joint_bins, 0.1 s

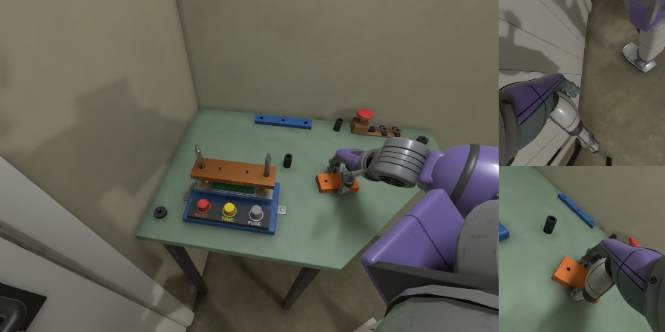R joints 146 126 -147 129 23 -56 62, 302 -445 818, 0 0 -100, 84 -54 0, 44, tips 15 18 124, 24 77 125, 6 77 125, -10 41 61. L joints 2 14 -6 38 -1 -15 9, -34 331 403, -62 17 -76, -78 -7 62, 96, tips 15 12 123, 21 -106 124, 4 -106 125, -13 -107 122. Torso joints 430. Base. Head -36 50. Camera 149 -45 1308, 52 -38 -77, -59 -81 0

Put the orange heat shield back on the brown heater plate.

128 128 128 128 128 128 128 79 128 127 128 128 128 128 128 128 128 128 128 128 128 128 128 128 128 128 128 255 128 128 128 128 128 128 128 128 128 128 128 128 128 128 128 128 128 128
